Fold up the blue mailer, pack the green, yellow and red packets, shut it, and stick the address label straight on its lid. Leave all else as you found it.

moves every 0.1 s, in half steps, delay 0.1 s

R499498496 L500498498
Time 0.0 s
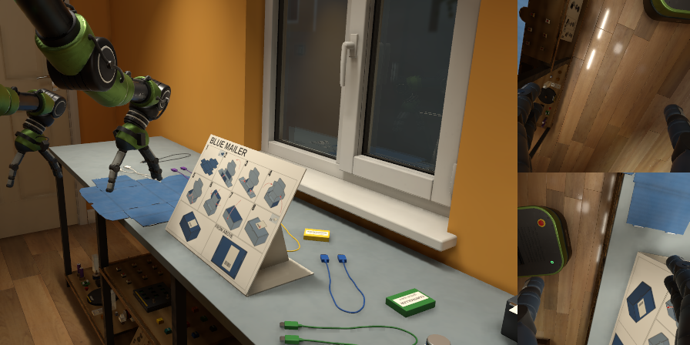C515 R420581550500600500563500577126t500425646i512574647m488574647e416502481 L329597602500600500437500423126t500575645i512426647m488426647e327518533

B501502499
B503506498
L500498498 B505513496
B508520494
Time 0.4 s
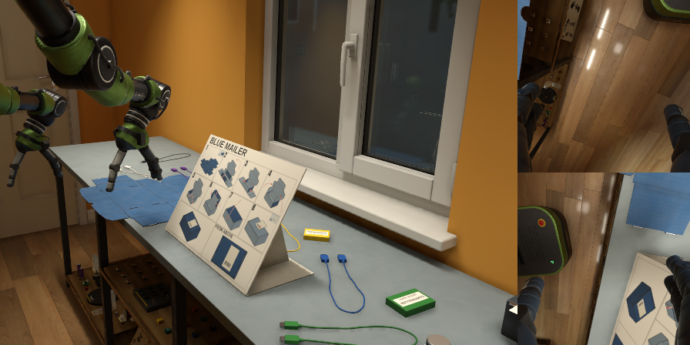C515 R419581552500600500564500577126t500425646i512574647m488574647e415502484 L329597604500600500436500423126t500575645i512426647m488426647e326518536

B511526492
B514532490
B517538489
B519544487
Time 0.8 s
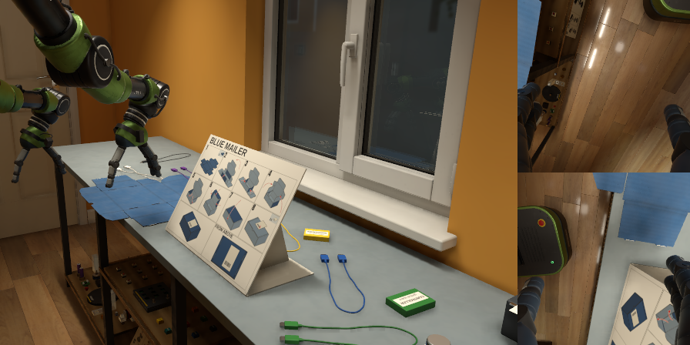C515 R416581562500600500566500575126t500425646i512574647m488574647e410502494 L327597617500600500434500425126t500575645i512426647m488426647e323518548

L500498498 B521548485
B523552483
B525556483
B526559482
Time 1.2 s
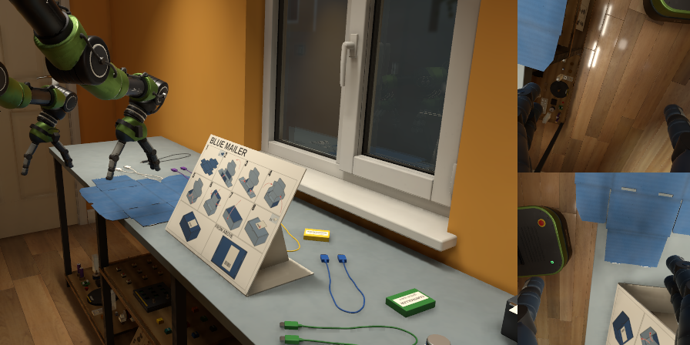C515 R411581582500600500570500572126t500425646i512574647m488574647e403502512 L325597641500600500430500428126t500575645i512426647m488426647e318518570

B527562481
B528564480
B529565480
B529565480
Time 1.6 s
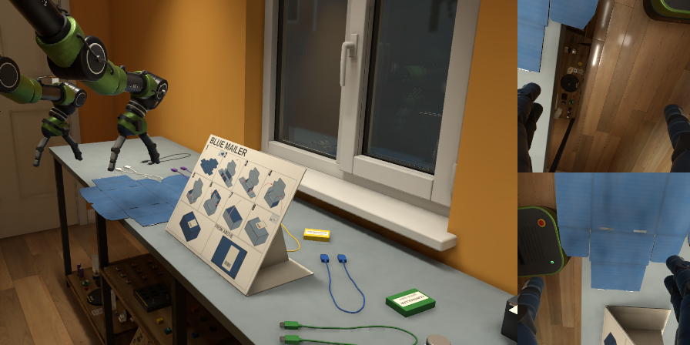C515 R406581605500600500574500568126t500425646i512574647m488574647e394502534 L324597668500600500426500432126t500575645i512426647m488426647e313518597

B529564480
B528563480
B528562480
B526560481
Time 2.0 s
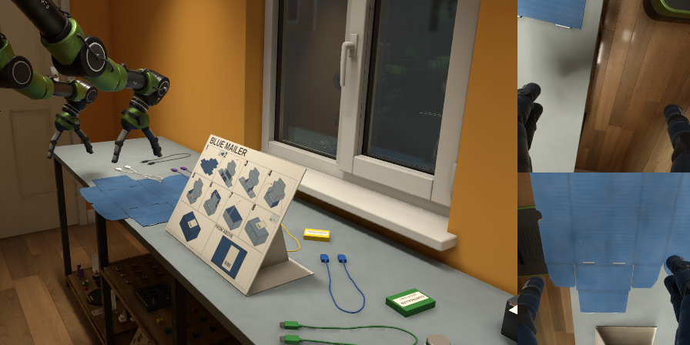C515 R404581624500600500577500564126t500425646i512574647m488574647e388502557 L325597692500600500423500436126t500575645i512426647m488426647e310518624

B525557482
B523553484
B522549485
B519544487
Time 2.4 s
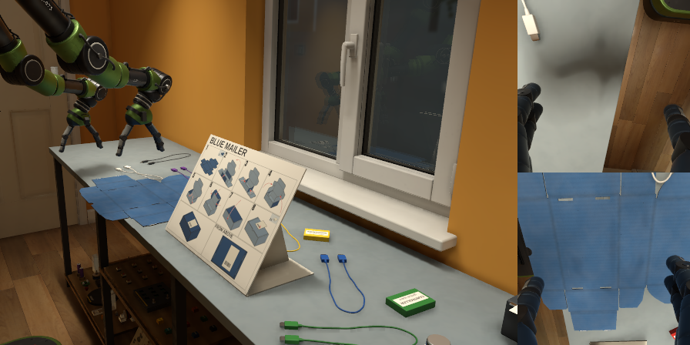C515 R402581643500600500580500560126t500425646i512574647m488574647e383502577 L326597715500600500420500440126t500575645i512426647m488426647e308518648

B517538488
B514532490
B512527491
B509521494
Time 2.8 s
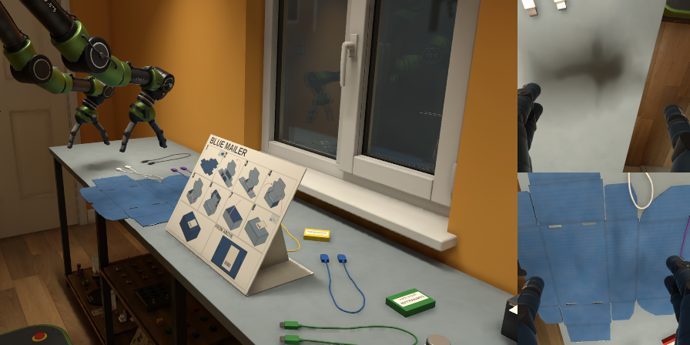C515 R402581655500600500582500558126t500425646i512574647m488574647e380502589 L328597729500600500418500442126t500575645i512426647m488426647e308518662

B506514496
B503507498
hold
hold
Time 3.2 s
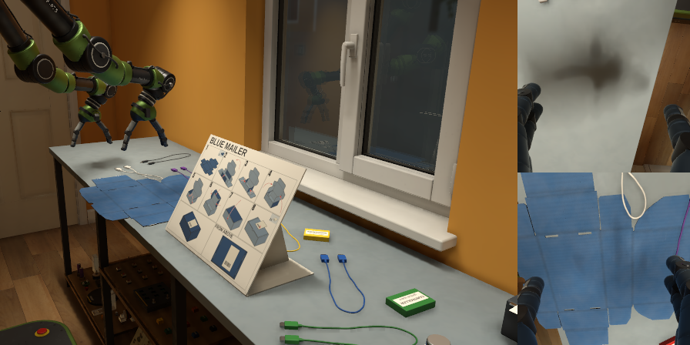C515 R402581659500600500582500557126t500425646i512574647m488574647e379503593 L329597733500600500418500443126t500575645i512426647m488426647e308518667

hold
hold
hold
E497500
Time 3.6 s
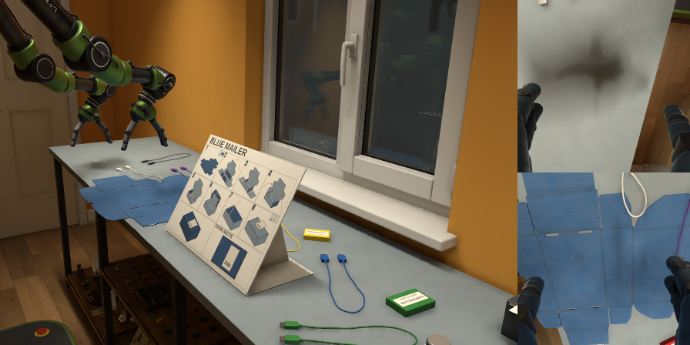C515 R402581658500600500582500557126t500425646i512574647m488574647e380502593 L329597732500600500418500443126t500575645i512426647m488426647e308518667

E481500
L500496496 E451500
E416501
E385501
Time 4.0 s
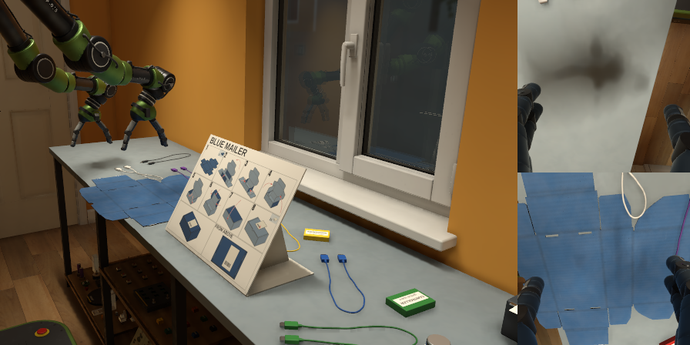C515 R402581658500600500582500557126t500425646i512574647m488574647e379502593 L329597732500600500418500443126t500575645i512426647m488426647e308518667

R499498496 E366501
E362501
E374501
E400501
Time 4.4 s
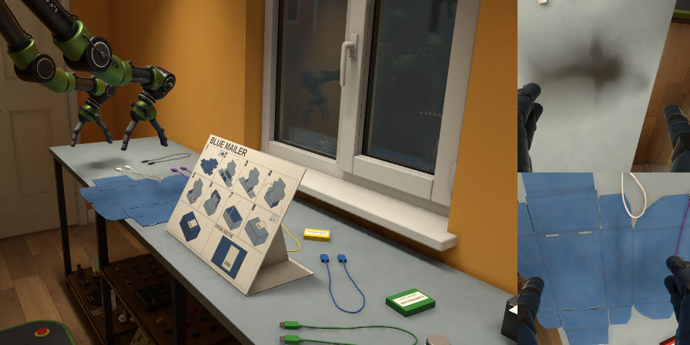C515 R402581658500600500582500557126t500425646i512574647m488574647e379502593 L329597732500600500418500443126t500575645i512426647m488426647e308518667

E436501
hold
hold
hold
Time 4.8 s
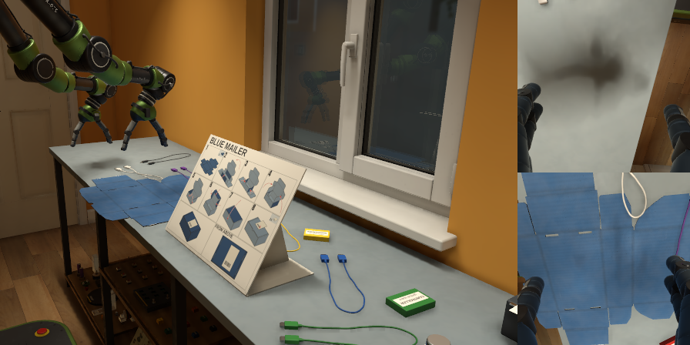C515 R402581658500600500582500557126t500425646i512574647m488574647e379502593 L329597732500600500418500443126t500575645i512426647m488426647e308518667

hold
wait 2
R513504496509486491500t500503500i500497500m500497500 L531490498508512499500t500497500i500504500m500504500
R525510496517472480500t500511500i500489500m500489500 L563480501516524500500t500488500i500512500m500512500
R534514491524458471500t500512500i500488500m500488500 L593472500522534499500t500488500i500512500m500512500
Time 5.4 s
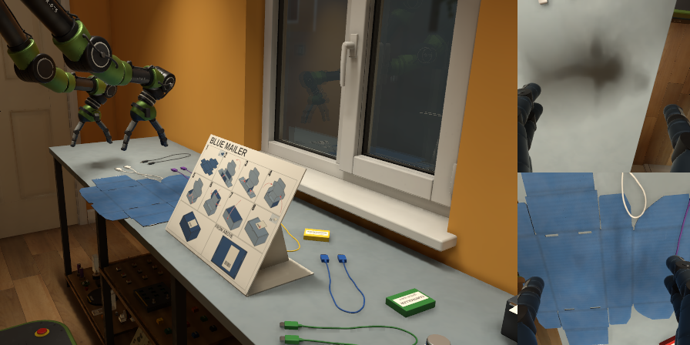C515 R403582658502600502581498559126t500427646i512572647m488572647e379504591 L331596733500600501416501445126t500573646i512428647m488428647e309518666

R536510487525452467500t500511499i500489499m500489499 L606468495524538500500t500489500i500511500m500511500
R537504483523450467500t500510499i500490499m500490499 L611466490527538498500t500489500i500511500m500511500
R533496481519450466500t500511500i500489500m500489500 L611464488527538498500t500489500i500511500m500511500
R530488476517450466500t500505501i500496501m500496501 L612462484527538496500t500489500i500511500m500511500
